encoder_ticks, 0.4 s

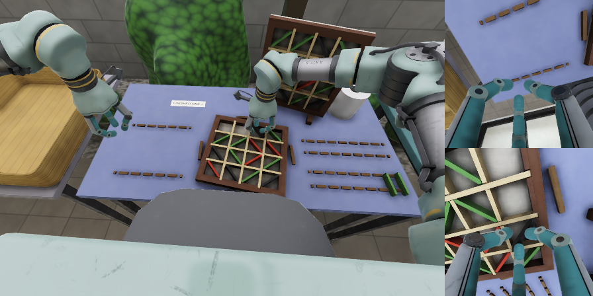R joints 90 19 -111 83 -110 81 -87, 539 -90 51, -1 1 -100, 59 -81 -2, 23, tips 0 -20 147, 16 10 146, -17 10 146. L joints 100 65 -100 119 -120 105 -57, 413 328 176, 0 0 -100, 21 -98 0, 21, tips 0 18 147, 17 -9 147, -16 -9 147. Torso joints 377. Base. Camera 94 6 598, 54 4 -84, 7 -100 0
3068,2270,785,2989,798,2972,1059,23,0,-20,147,16,10,146,-17,10,146,3184,2783,911,3401,683,3245,1397,21,0,18,147,17,-9,147,-16,-9,147,377,0,0,2048

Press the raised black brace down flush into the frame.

3041,2263,779,2969,792,2953,1057,25,0,-20,147,18,10,147,-18,10,147,3184,2781,911,3398,684,3245,1395,21,0,18,147,16,-9,147,-16,-9,147,376,0,0,2048
